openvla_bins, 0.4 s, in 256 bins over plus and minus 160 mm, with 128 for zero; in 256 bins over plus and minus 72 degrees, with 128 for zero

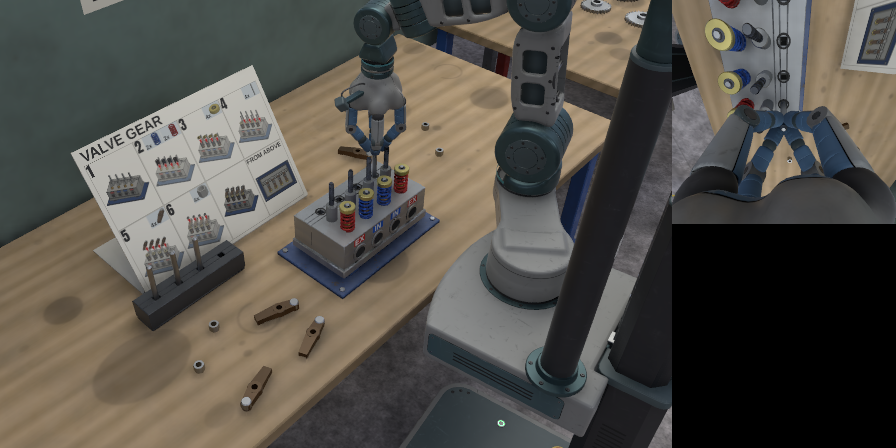R 77 -159 1406, 1 75 66, -3 -66 75, 6, tips 0 -13 157, 12 0 158, 0 12 158, -13 0 158. Base. Camera 996, -1 -75 -67

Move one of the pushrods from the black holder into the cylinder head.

129 140 139 128 128 128 0 128 128 128 128 128 128 128 128 128 128 128 128 128 128 128
